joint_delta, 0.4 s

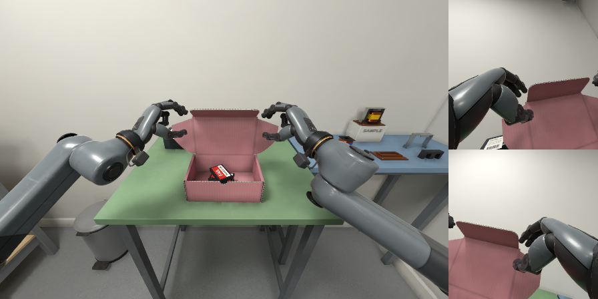R joints 26 62 -21 130 -2 -32 90, 591 -121 236, 72 56 -42, 55 -7 84, 39, tips 17 18 124, 26 73 125, 6 75 124, -13 40 66. L joints 25 59 -1 117 -128 22 -138, 598 127 240, 68 -64 -37, -52 -7 -85, 40, tips 17 -18 123, 26 -75 125, 6 -76 124, -13 -40 66. Torso joints 481. Base. Head 0 30. Camera 141 1 411, 87 1 -50, 1 -100 0

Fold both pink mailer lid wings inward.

R613631477499794416513501t499500500i500501500m500500500r500501499 L567579455423707572486499t500500500i500499500m500500500r500500500 B500500500
